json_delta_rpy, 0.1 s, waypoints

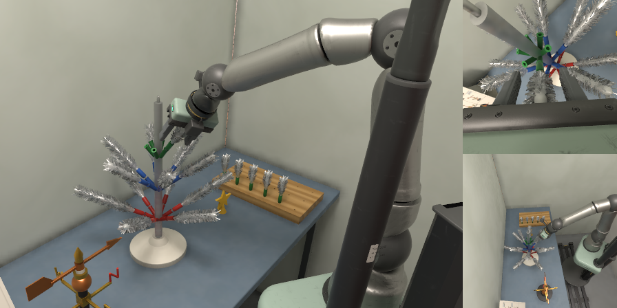R 454 319 365, 52 30 -80, 8 -95 -30, 58. Base. Camera -441 520 787, 83 -33 -45, -33 -94 8

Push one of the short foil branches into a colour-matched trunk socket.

{"arm": {"position": {"x": 0.3, "y": 0.2, "z": 0.2}, "rotation": {"roll": 0.1, "pitch": -0.1, "yaw": 0.0}, "grip": 0.58}, "base": {"forward": 0.3, "left": -0.2, "turn_left": 0.0}}
